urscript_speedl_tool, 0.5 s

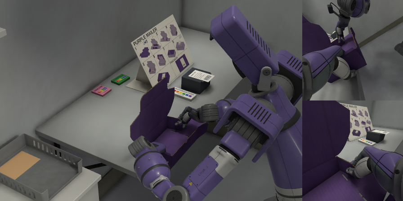R 122 1237 1717, -56 82 9, 3 -8 100, 0, tips 26 43 123, 20 54 126, 4 51 124, -12 45 120. L 33 1258 1468, 8 99 14, -44 16 -88, 8, tips 15 -42 122, 21 -64 124, 4 -66 124, -13 -68 122. Base. Camera 1273, 0 54 84, 100 0 0

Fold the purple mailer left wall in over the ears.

speedl(in_tool([0.000, 0.000, 0.000, 0.00, 0.00, 0.00]), a=5) # right
rq_move(255) # right
set_thumb([0.000, 0.000, 0.000]) # right
set_index([0.000, 0.000, 0.000]) # right
set_middle([0.000, 0.000, 0.000]) # right
set_ring([0.000, 0.000, 0.000]) # right
speedl(in_tool([-0.001, 0.000, -0.008, 0.00, 0.00, 0.00]), a=5) # left
rq_move(153) # left
set_thumb([0.000, 0.036, 0.005]) # left
set_index([0.000, -0.025, 0.003]) # left
set_middle([0.000, -0.026, 0.003]) # left
set_ring([0.002, -0.018, -0.002]) # left
set_base([0.000, 0.000, 0.000])
